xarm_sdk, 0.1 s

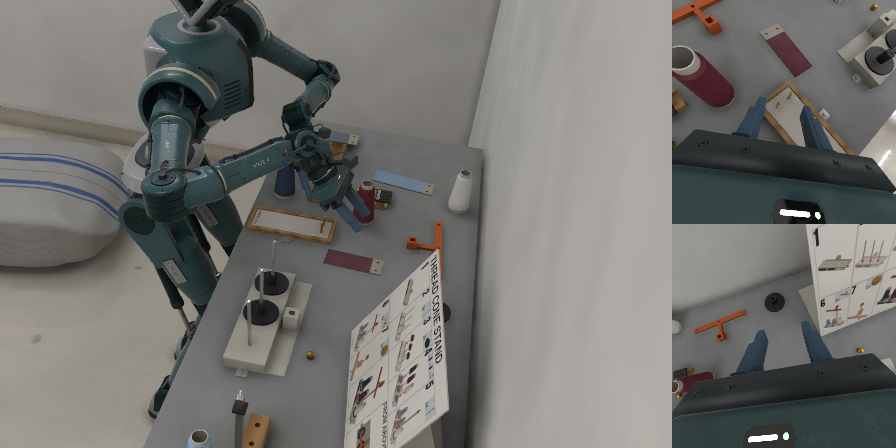R 492 -340 248, 69 -6 -72, -9 -100 0, 48. L 360 -57 99, 44 -54 -72, -77 -63 0, 48. Base. Camera 582 -1741 1283, -8 79 -60, 98 17 9
right.set_servo_cartesian([491.9, -339.6, 247.6, -179.8, -43.8, -5.6])
right.set_gripper_position(372)
left.set_servo_cartesian([360.2, -56.9, 99.4, -179.9, -44.1, -50.8])
left.set_gripper_position(373)
base.move(0.0, 0.0, 0.0)

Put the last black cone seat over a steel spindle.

right.set_servo_cartesian([530.2, -333.7, 214.1, -179.9, -43.1, -5.5])
base.move(0.0, -0.1, 0.0)
